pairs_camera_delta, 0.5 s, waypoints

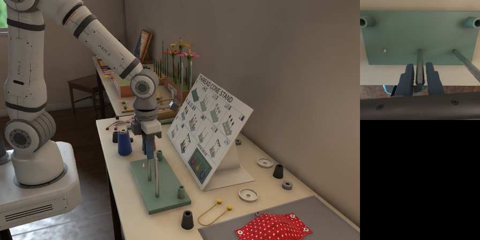R -98 102 874, 0 91 41, 44 37 -82, 19. Base. Camera 576, 1 -91 -41

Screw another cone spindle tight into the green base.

position x=+0 y=+0 z=+0 rotation rx=-0.1 ry=-59.3 rz=-26.8 | base forward=+0 left=+0 turn_left=+0.0
